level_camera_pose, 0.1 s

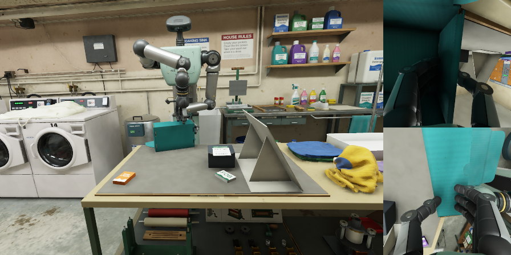R -60 221 1082, -5 98 18, -28 -19 94, 26, tips 0 -21 143, 23 23 147, 0 23 147, -23 22 147. L -11 304 1105, 27 36 -89, 96 0 29, 25, tips 0 19 143, 23 -22 146, 0 -23 146, -23 -25 146. Base. Camera 1222, -1 24 97, 100 4 0
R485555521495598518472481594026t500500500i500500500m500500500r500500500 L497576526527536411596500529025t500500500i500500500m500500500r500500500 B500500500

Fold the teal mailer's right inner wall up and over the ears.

R485557521495598520472480594037t500490504i500501500m500501500 L498576527525536410596500527009t500494498i500505499m500506499r500508499
